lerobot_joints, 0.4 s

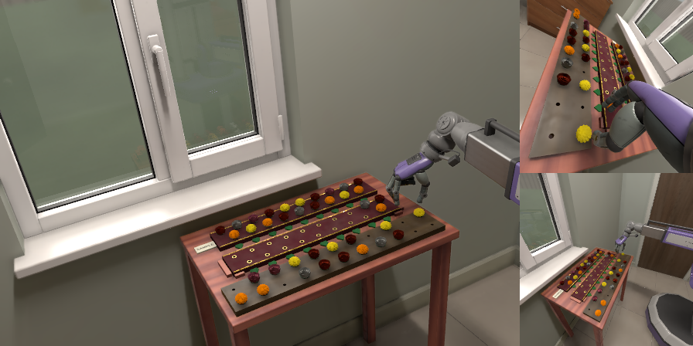R joints -5 94 134 35 -80 -71, 678 170 65, 0 1 -100, 28 96 1, 46, tips 15 17 122, 23 78 123, 6 78 123, -8 31 77, -18 32 69. Torso joints 468. Camera -427 711 804, 88 -11 -46, -19 -97 -12
{"j1.pos": -5.3, "j2.pos": 93.5, "j3.pos": 133.8, "j4.pos": 35.1, "j5.pos": -79.9, "j6.pos": -70.6, "grip.pos": 50, "thumb_x.pos": 14.7, "thumb_y.pos": 16.7, "thumb_z.pos": 122.1, "index_x.pos": 23.5, "index_y.pos": 78.1, "index_z.pos": 123.0, "middle_x.pos": 5.7, "middle_y.pos": 78.3, "middle_z.pos": 122.6, "ring_x.pos": -8.3, "ring_y.pos": 31.5, "ring_z.pos": 76.6, "little_x.pos": -18.5, "little_y.pos": 32.0, "little_z.pos": 69.2, "t1.pos": 467.7}

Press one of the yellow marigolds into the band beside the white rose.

{"j1.pos": -3.3, "j2.pos": 93.0, "j3.pos": 114.8, "j4.pos": 35.4, "j5.pos": -81.0, "j6.pos": -72.4, "grip.pos": 50, "thumb_x.pos": 14.7, "thumb_y.pos": 16.9, "thumb_z.pos": 122.1, "index_x.pos": 23.5, "index_y.pos": 78.9, "index_z.pos": 123.0, "middle_x.pos": 5.7, "middle_y.pos": 78.4, "middle_z.pos": 122.6, "ring_x.pos": -8.3, "ring_y.pos": 31.4, "ring_z.pos": 78.0, "little_x.pos": -18.2, "little_y.pos": 32.5, "little_z.pos": 70.2, "t1.pos": 467.7}
